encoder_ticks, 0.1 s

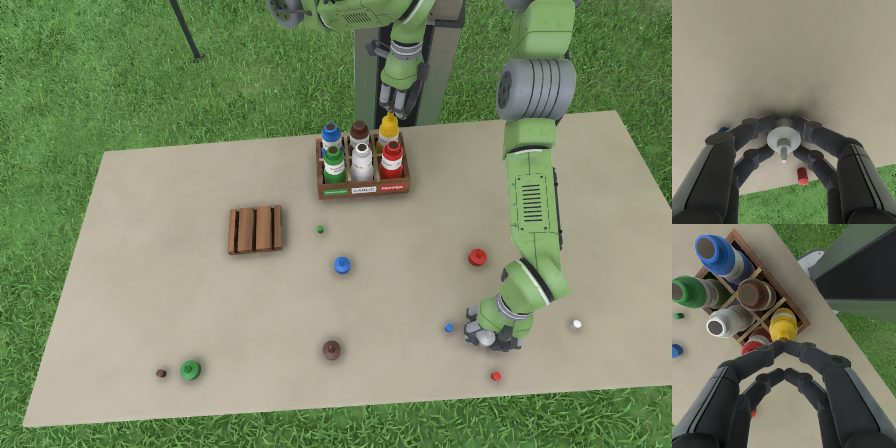R joints -61 -47 58 104 116 153 23, 196 10 961, 0 1 -100, -90 44 0, 0, tips 19 -6 147, 18 7 146, -18 6 147, -18 -6 147. L joints 7 36 1 38 159 80 54, 629 255 779, 14 -1 -99, 11 99 0, 18, tips 19 17 147, 18 -17 147, -18 -19 147, -18 19 147. Torso joints 802. Base. Camera 839 17 1595, -45 -13 -88, -18 98 -5
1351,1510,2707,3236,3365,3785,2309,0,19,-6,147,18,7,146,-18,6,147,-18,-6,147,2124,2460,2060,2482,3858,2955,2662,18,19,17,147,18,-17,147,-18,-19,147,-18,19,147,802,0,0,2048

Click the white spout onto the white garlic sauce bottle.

1355,1538,2656,3247,3392,3754,2333,0,18,-1,144,18,2,144,-18,-1,144,-18,1,144,2124,2469,2052,2470,3862,2943,2666,1,19,11,145,18,-7,144,-18,-11,144,-18,9,144,802,0,0,2048
